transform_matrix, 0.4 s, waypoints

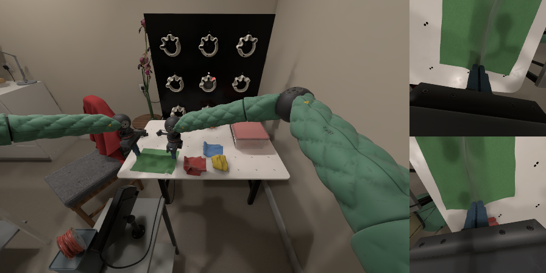R 750 203 48, 1 12 -99, 100 -7 0, 2. L 768 417 46, 0 -13 -99, -100 7 -1, 2. Base. Head 2 36. Camera 153 9 637, 80 3 -60, 4 -100 0
right matrix: 0.067 0.998 0.006 0.750 0.990 -0.067 0.122 0.203 0.122 -0.003 -0.993 0.048; gripper: 0.002
left matrix: -0.071 -0.997 -0.001 0.768 -0.989 0.071 -0.131 0.417 0.131 -0.008 -0.991 0.046; gripper: 0.002
base: 0.000 0.000 0.000
head: 0.035 0.630

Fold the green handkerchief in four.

right matrix: 0.067 0.998 0.004 0.763 0.990 -0.067 0.121 0.201 0.121 -0.004 -0.993 0.101; gripper: 0.000
left matrix: -0.071 -0.997 -0.003 0.779 -0.989 0.071 -0.131 0.417 0.131 -0.007 -0.991 0.101; gripper: 0.003
head: 0.034 0.628
